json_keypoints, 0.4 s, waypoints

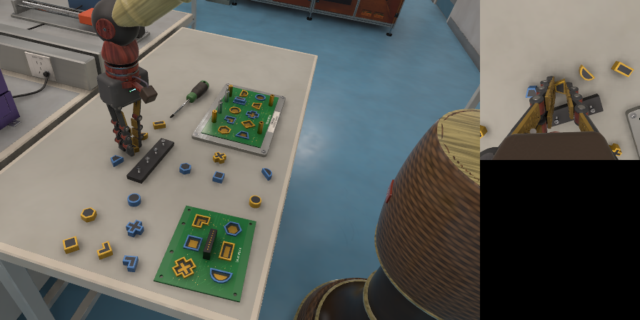R 786 189 26, 0 0 -100, -20 -98 0, 18. Camera 335 660 531, 27 -71 -65, -90 -43 11
{"arm": {"points": [785.0, 188.7, 146.5, 789.5, 207.3, 26.5, 781.7, 169.8, 26.5]}}

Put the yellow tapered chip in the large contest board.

{"arm": {"points": [766.1, 150.2, 180.8, 770.7, 164.1, 60.8, 761.8, 136.5, 60.8]}}
